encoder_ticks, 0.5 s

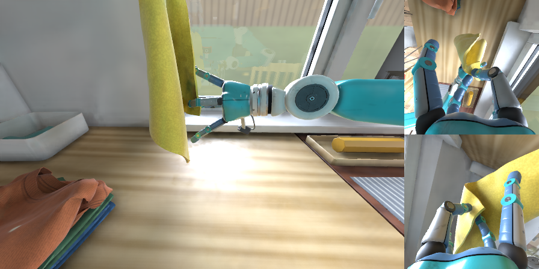R joints 51 41 -63 103 73 -8 -82, 486 21 169, 35 92 -18, -85 39 35, 0, tips 0 -8 119, 81 0 120, 0 6 119, -81 0 120. L joints 137 34 -114 78 -37 79 106, 462 57 375, 0 1 -100, 59 81 1, 1, tips 0 9 120, 75 0 122, 0 -6 119, -75 0 121. Torso joints 399. Base. Head 0 30. Camera 168 0 275, 87 0 -50, 0 -100 0
2623,2514,1329,3223,2879,1956,1117,0,0,-8,119,81,0,120,0,6,119,-81,0,120,3604,2436,746,2935,1627,2941,3254,1,0,9,120,75,0,122,0,-6,119,-75,0,121,399,0,0,2048,2048,2390

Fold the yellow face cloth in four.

2645,2527,1304,3223,2907,1971,1107,0,0,4,111,85,0,117,0,-12,106,-85,0,117,3604,2436,746,2935,1627,2942,3254,0,0,-3,113,75,0,122,0,10,108,-75,0,122,399,0,0,2048,2048,2389
